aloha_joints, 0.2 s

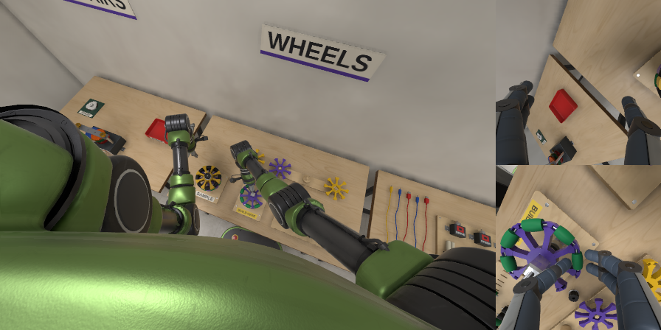R joints -45 30 37 4 -109 6, 386 99 96, -3 -2 -100, 77 63 -4, 20, tips 0 -19 146, 12 18 146, -12 18 147. L joints 24 0 101 0 -106 0, 489 405 216, 51 23 -83, -75 -34 -56, 126, tips 0 75 145, 12 -74 147, -12 -74 147. Torso joints 831. Base. Camera 92 20 1033, 39 11 -92, 27 -96 0
[0.422, -0.008, 1.759, 0.000, -1.852, 0.002, 1.00, 0.000, 0.075, 0.145, 0.012, -0.074, 0.147, -0.012, -0.074, 0.147, -0.788, 0.517, 0.653, 0.076, -1.901, 0.097, 0.16, 0.000, -0.019, 0.146, 0.012, 0.018, 0.146, -0.012, 0.018, 0.147, 0.831, 0.000, 0.000, 0.000]

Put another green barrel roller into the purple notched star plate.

[0.421, -0.009, 1.762, 0.000, -1.853, 0.002, 1.00, 0.000, 0.075, 0.145, 0.012, -0.074, 0.147, -0.012, -0.074, 0.147, -0.796, 0.312, 1.066, 0.064, -1.959, 0.105, 0.16, 0.000, -0.018, 0.146, 0.012, 0.018, 0.146, -0.012, 0.018, 0.147, 0.831, 0.000, 0.000, 0.000]
